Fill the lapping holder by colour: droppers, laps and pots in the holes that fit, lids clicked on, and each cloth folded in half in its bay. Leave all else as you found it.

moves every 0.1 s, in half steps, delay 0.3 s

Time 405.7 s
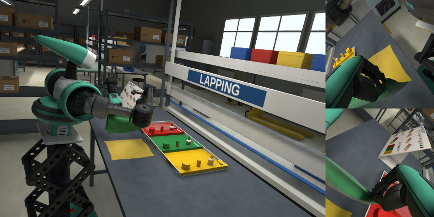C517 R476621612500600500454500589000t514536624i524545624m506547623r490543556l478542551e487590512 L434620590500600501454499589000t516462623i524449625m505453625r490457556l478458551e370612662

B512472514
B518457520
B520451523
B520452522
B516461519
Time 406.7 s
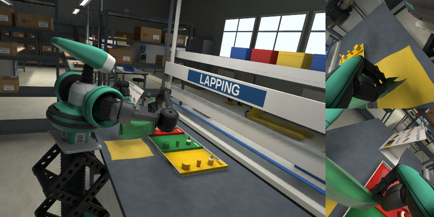C517 R496621606500600500446500584000t514536624i524545624m506547623r490543556l478542551e515590507 L456620581500600500446500584000t516462623i524449625m505453625r490457556l478458551e385612646

hold
hold
hold
hold
hold
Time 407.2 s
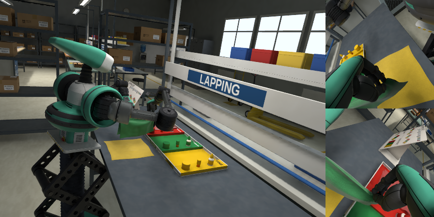C517 R495621607500600500447500585000t514536624i524545624m506547623r490543556l478542551e515590507 L455620581500600500446500584000t516462623i524449625m505453625r490457556l478458551e384612646

hold
hold
hold
hold
hold
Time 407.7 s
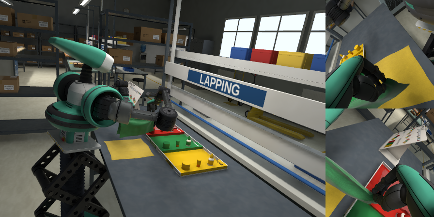C517 R495621607500600500447500584000t514536624i524545624m506547623r490543556l478542551e515590507 L455620581500600500446500584000t516462623i524449625m505453625r490457556l478458551e384612646

hold
hold
hold
hold
hold
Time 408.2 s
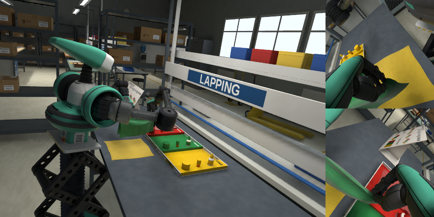C517 R495621607500600500447500584000t514536624i524545624m506547623r490543556l478542551e515590507 L455620581500600500446500584000t516462623i524449625m505453625r490457556l478458551e384612646

hold
hold
hold
hold
hold
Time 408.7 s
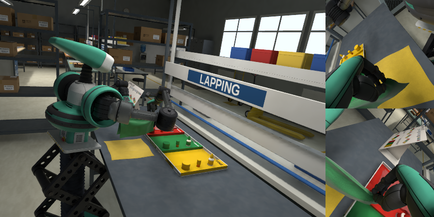C517 R495621607500600500447500584000t514536624i524545624m506547623r490543556l478542551e515590507 L455620581500600500446500584000t516462623i524449625m505453625r490457556l478458551e384612646

hold
hold
R508498502 L507498504
R515498506501502498500 L514498508501500498500
R526498510504504498500 L524498514
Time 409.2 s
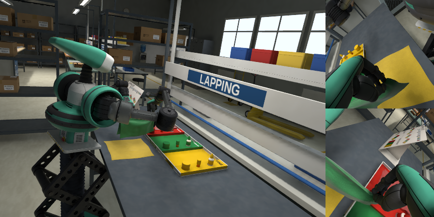C517 R495621607500600500447500584000t514536624i524545624m506547623r490543556l478542551e515590507 L455620581500600500446500584000t516462623i524449625m505453625r490457556l478458551e384612646

R533498514505506496500 L534498517502500497500
R545498519505506496500 L543496522503500495500
R552496522506508494500 L550496526503500495500
R555498524506508494500 L552496530503500495500
R555498524507508492500 L552498530503500495500
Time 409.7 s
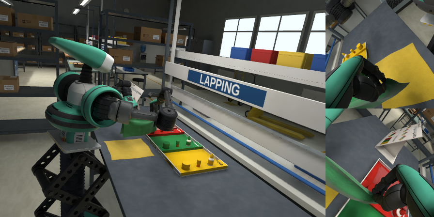C517 R502621610503600502450499586000t514536624i524545624m506547623r490543556l478542551e515590508 L462620585503600502446500584000t516462623i524449625m505453625r490457556l478458551e388611645

R555498524507508492500 L552498530503498495500
R555496524506508494500 L552498530504498493500
R555498524506508494500e498490520 L552498530
R554500526504508493500 L552500530503500495500
R554500526505508491500 L552498530504500493500
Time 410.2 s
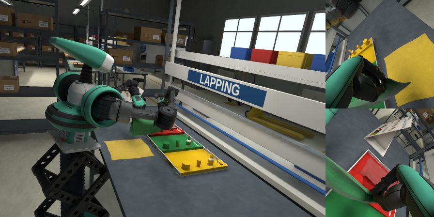C517 R516620616508599507456498590000t515536624i524545624m506547623r490543556l478542551e514589512 L475619593507600504446500584000t516462623i524449625m505453625r490457556l478458551e395609644

R554500526505508491500 L552498530504500493500
R551498527506508494500 L552498530503498495500
R551498527506508494500 L552500530503498495500
R553500528504508493500 L552502530504498493500
R552500530504508493500 L552502530
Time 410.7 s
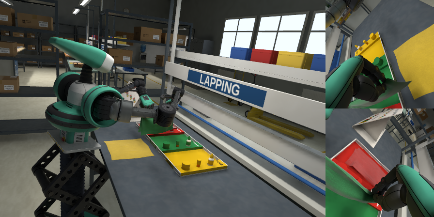C517 R530621623514599509462497592000t515536624i524545624m506547623r490543556l478542551e513588518 L489619600511599507446500584000t516462623i524449625m505453625r490457556l478458551e402607642

R552502530504508493500 L552502530503498495500
R550504529504508493500 L550504529503498495500
R545504526504506493500 L544504527506498494500
R538502522504504493500 L536504523
R528500516503504495500 L528500516502500497500
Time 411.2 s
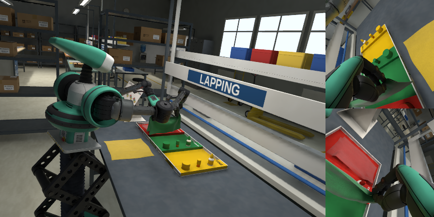C517 R544621630520597511468496595000t515536624i524545624m506547623r490543556l478542551e509586529 L502620608515598509444500583000t516462623i524449625m505453625r490457556l478458551e409604639

R519500511502504497500 L519500511
R510500506 L510500506
L503500502501498498500
hold
hold
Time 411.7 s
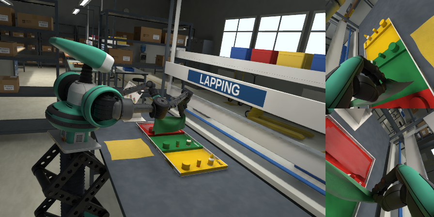C517 R551622633523596512471495595000t515536624i524545624m506547623r490543556l478542551e505584536 L509621612516598511444500583000t516462623i524449625m505453625r490457556l478458551e413603637

hold
R500500500
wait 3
R498504499 L498504499
R498512499499500502500 L498510499498502499500
R498520499 L498518499496502500500
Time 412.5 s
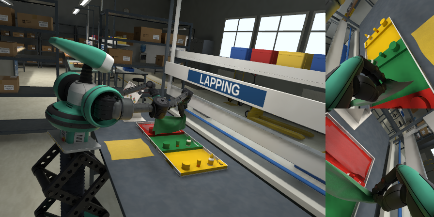C517 R551622634523596512471495595000t515536624i524545624m506547623r490543556l478542551e505584536 L509621612517598512444500583000t516462623i524449625m505453625r490457556l478458551e413603637

R498524499501500503500 L497524501494500499500
R500530496501500503500 L498530499494500499500
R504536493 L500534496494500499500
R507538488498500503500 L504536489494500499500
R510536483 L507536483494500499500
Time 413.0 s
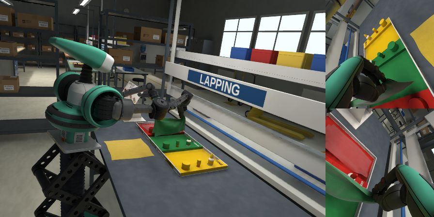C517 R551626633522597512471494595000t515536624i524545624m506547623r490543556l478542551e505586536 L509625612518598509444503583000t516462623i524449625m505453625r490457556l478458551e412605637

R510532478e508510482 L509534480e501512494
R512530475499500502500 L510532478496500500500
R511526472 L509528475496500500500
R511528472501500503500 L510526474496500500500
R514528471 L510526474497500498500
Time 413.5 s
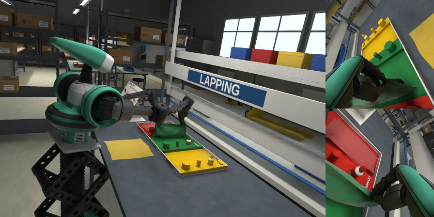C517 R553636629520597511471495595000t515536624i524545624m506547623r490543556l478542551e506590533 L511635608518598504444507583000t516462623i524449625m505453625r490457556l478458551e411610635

R514526471499500502500 L513526473497500498500
R512526470 L513526473496500500500
R512526470499500502500 L511526472496500500500
R514526471 L511526472
R514526471501500503500 L511526472497500498500
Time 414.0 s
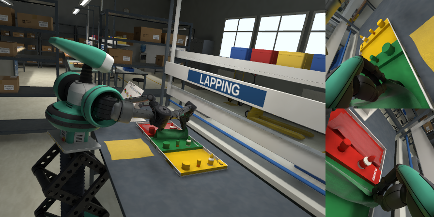C517 R556643621518598511471495595000t515536624i524545624m506547623r490543556l478542551e508595527 L514642601519598500444510583000t516462623i524449625m505453625r490457556l478458551e413614631

R513526473 L512526475497500498500
R513528473499500502500 L510526474496500500500
R514528471499500502500 L510526474496500500500
R513526473499500502500 L510526474496500500500
R510524474499500502500 L510524478496500500500
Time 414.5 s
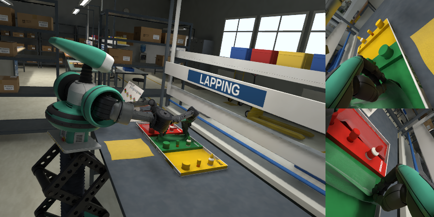C517 R559649615517598511471494595000t515536624i524545624m506547623r490543556l478542551e509598523 L516648595519598497445513582000t516462623i524449625m505453625r490457556l478458551e414616628

R509520480 L508518482497500498500
R506514485499500502500 L506514485497500498500
R504510489 L503510490
L501504494
R502502497
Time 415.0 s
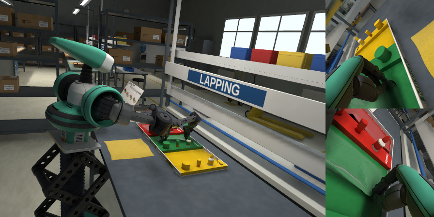C517 R562656608515598510471495596000t515536624i524545624m506547623r490543556l478542551e509601520 L519654589520598493445517582000t516462623i524449625m505453625r490457556l478458551e416619623

R500500500
hold
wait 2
Rt502514496i498496498m500498499r500500501 L499500502t501488496i498505498m500506497r500500501
Rt501505499i500505501m500506501r500499504l500500502 Lt500497499i499496500m501495499r500501502l501502502
Rt501495500i501515502m501516502r500498508l501498503 L498500503t499508501i500488500m501482501r500501505l501502506
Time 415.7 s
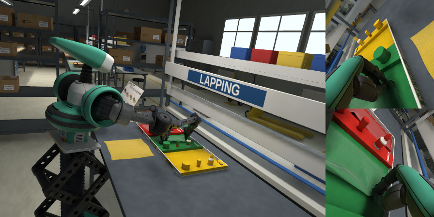C517 R562657607515598510471495596000t515536624i524545624m506547623r490543556l478542551e509601520 L519655588520598493445517582000t516462623i524449625m505453625r490457556l478458551e417620622

Rt501491501i501521502m500517502r500499506l501497507 Lt499512501i500484500m501484500r500502505l501502508
Rt501489501i500518500m500513501l501498506 L499498502t499513501i501486500m501483500r500501504
Rt500494500r500500502 L499498502i500493501m500492500
Rt500498500i500503499r500500502l500500502 Lt500503500m500496500r500500502l500500501
R500498500 L498498503r500500502
R498492499r500500501 L498494503
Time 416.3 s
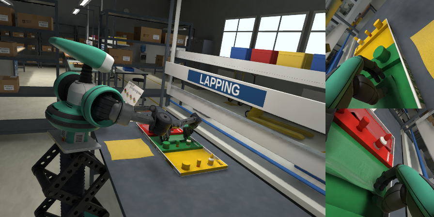C517 R562657607515598510471495596020t515529624i524563626m506565625r490541563l479539557e509601520 L519655588520598493445517582022t515472624i523434625m506436625r490459562l479461558e416620623

R497486501r500499501 L498488503r500500502
R497480501 L498480503
R496476500 L497474505r500501501
R496472500 L496470507501500503500r500501501
R496468500 L495466509
